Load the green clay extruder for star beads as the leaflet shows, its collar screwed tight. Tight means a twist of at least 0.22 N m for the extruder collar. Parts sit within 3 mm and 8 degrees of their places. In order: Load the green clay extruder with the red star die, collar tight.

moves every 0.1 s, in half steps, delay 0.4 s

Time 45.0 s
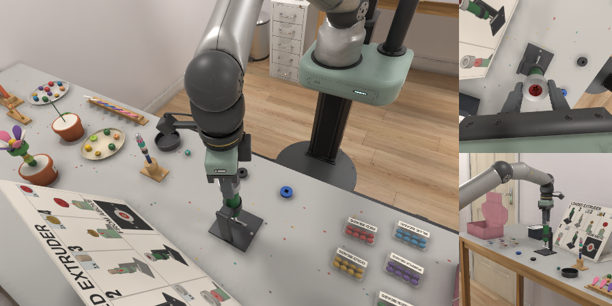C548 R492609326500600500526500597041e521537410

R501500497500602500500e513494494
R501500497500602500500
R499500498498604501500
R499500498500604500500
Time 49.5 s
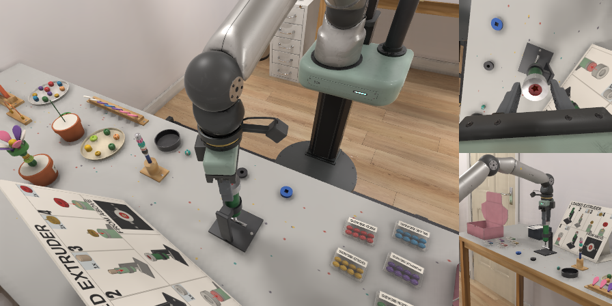C548 R492609326500600500511500401050e540531400

R500500500500392500500
R500500500500394500500
R502500499500394500500
R500500500500392500500
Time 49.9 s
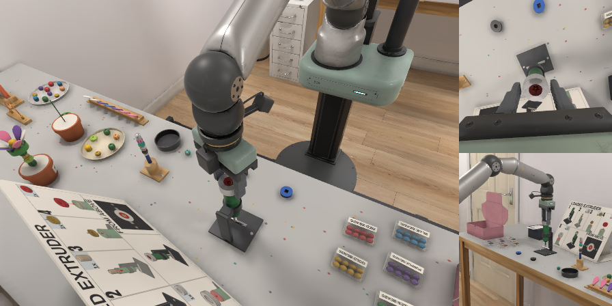C548 R492609326500600500574500433050e537531402

R500500500500392500500
R500500500500394500500
R500500500500394500500
R500502500500392500500
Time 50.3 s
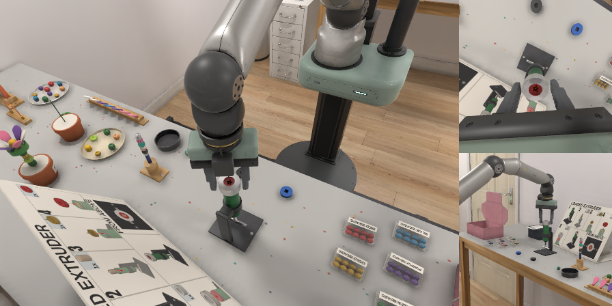C548 R492609325500600500600500509050e532532404

R500502500500392500500
R501500502500394500500
R500498500500394500500
R498500501500394500500e475512512
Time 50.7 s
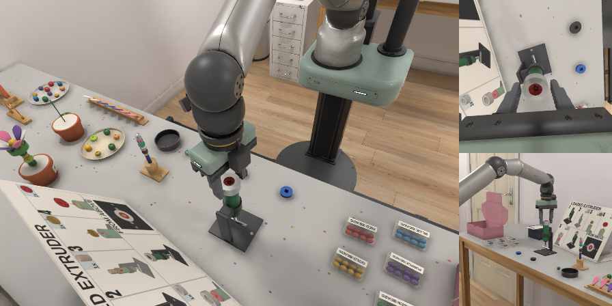C548 R493609325500600500561500579050e528533407

R500502500500394500500
R498500501500398500500
R500500500500424500500
R500500500499452498500
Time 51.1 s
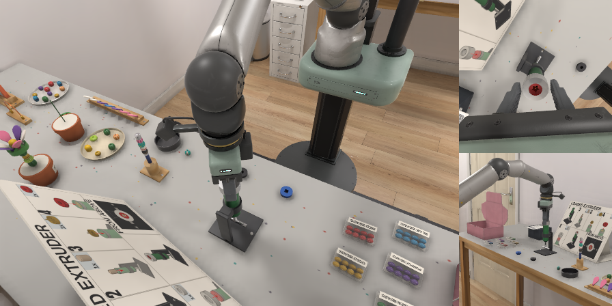C548 R493609325500600500473500596050e523536409

R502500499499464498500
R500500500500468500500
R500500500500468500500
R503502501500466500500e472522511
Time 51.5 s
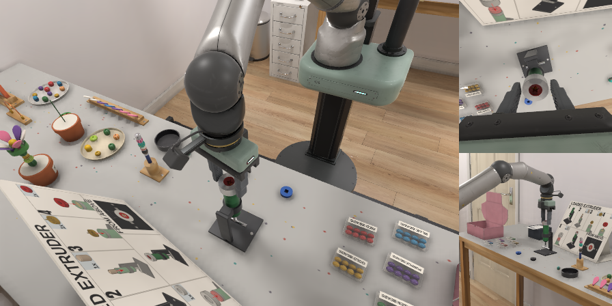C548 R492610326500600500422500562050e520537411

R500502500500476500500e461534515
R496500500
hold
R502500499500500500480
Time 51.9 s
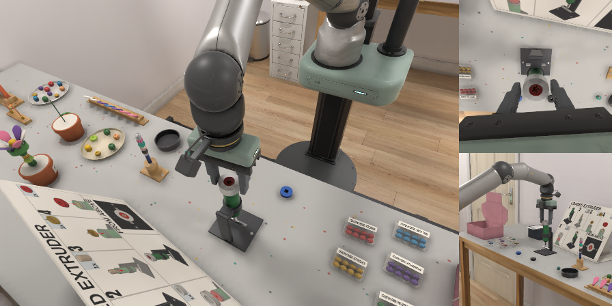C548 R492609326500600500408500539050e519538411

R500500500
hold
hold
hold
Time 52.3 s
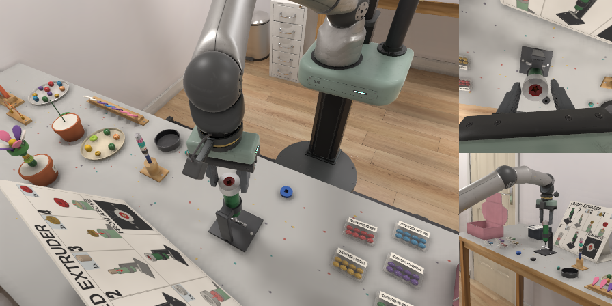C548 R492610326500600500404500529047e514542413

hold
R500500500500546500500
R500500500500592500500
R500500500500608500500e513490496
R500500500500608500500
R502500499500608500500
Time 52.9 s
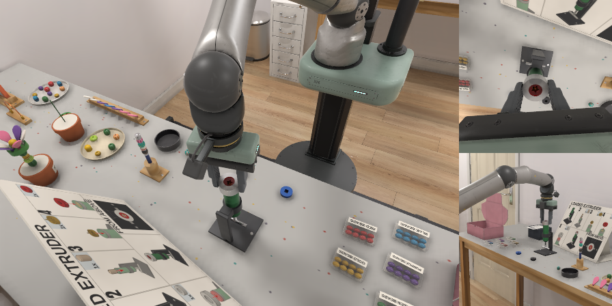C548 R492610326500600500406500534040e514542413

R502500499500608500500
R502500499500608500500
R502500499500608500500
R502500499500608500500
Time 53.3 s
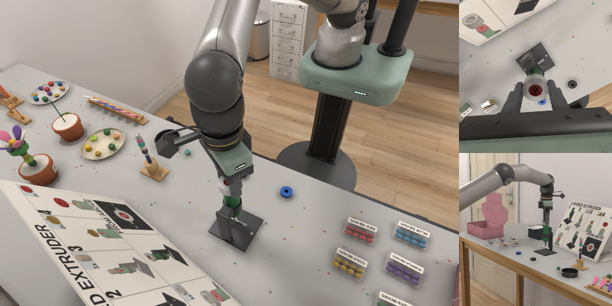C548 R492610326500600500470500596040e518539412

R502500499500608500500e513492494
R502500499500608500500
R500500500500610500500
R499500498500608500500
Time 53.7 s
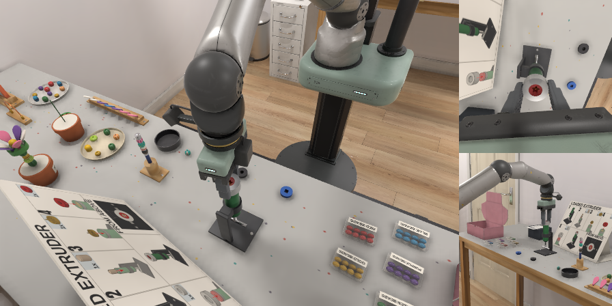C548 R492610326500600500542500591040e521536410

R499500498500608500500
R499500498500608500500
R499500498500608500500
R499500498500608500500
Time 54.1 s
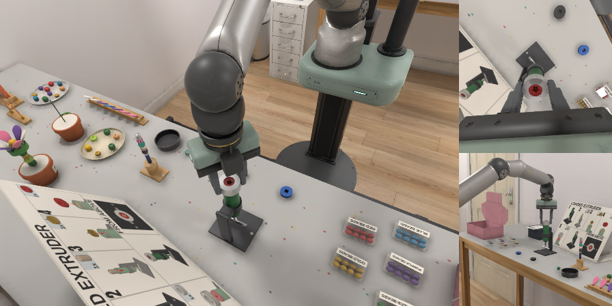C548 R492610326500600500596500530040e525534408

R499500498500608500500
R499500498500608500500
R500500500500608500500e512496492
R500500500500608500500
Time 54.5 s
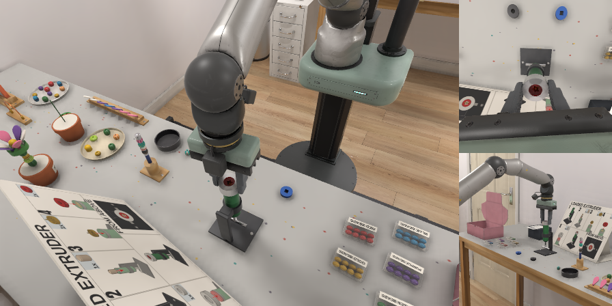C548 R492610326500600500586500449040e530533406

R500500500500608500500
R500500500500608500500
R500500500500610500500
R500500500500610500500
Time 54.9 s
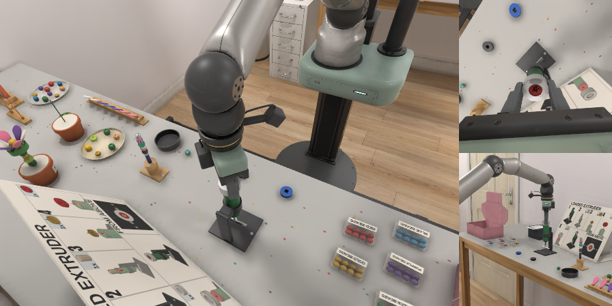C548 R492610326500600500510500401040e534531403

R500500500500608500500
R500500500500608500500
R500500500500606500500
R500500500500594500500
